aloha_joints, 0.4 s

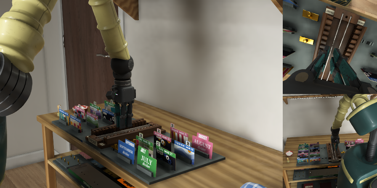R joints 140 -8 4 115 8 -25 22, 665 -137 74, 0 0 -100, 36 93 0, 14. Torso joints 603. Camera -486 -1029 541, 80 56 -24, 57 -82 -2
[2.449, -0.133, 0.076, 2.002, 0.132, -0.436, 0.387, 0.13, 0.603]

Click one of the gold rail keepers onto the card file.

[2.519, -0.066, 0.040, 2.182, 0.105, -0.336, 0.336, 0.20, 0.603]
